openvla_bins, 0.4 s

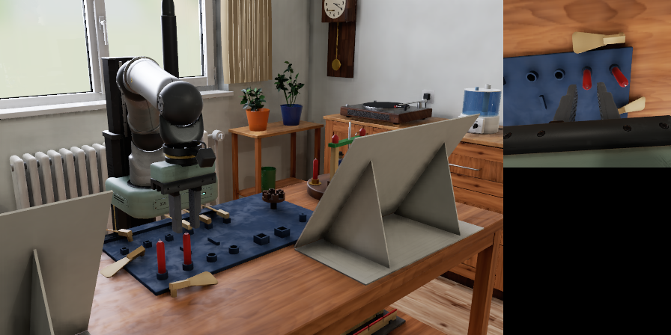R -122 104 875, 1 97 26, -77 17 -61, 27. Base. Camera 431, -1 -96 -26

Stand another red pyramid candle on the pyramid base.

129 148 133 128 128 127 62 128 128 128
